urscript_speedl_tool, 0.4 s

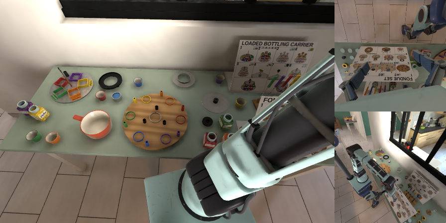R 523 388 215, 0 100 0, -97 0 -23, 138. Base. Camera 750, 0 83 56, 100 0 0

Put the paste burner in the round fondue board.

speedl(in_tool([-0.019, 0.016, -0.023, 0.00, 0.00, 0.00]), a=5)
rq_move(74)
set_base([0.000, 0.000, 0.000])
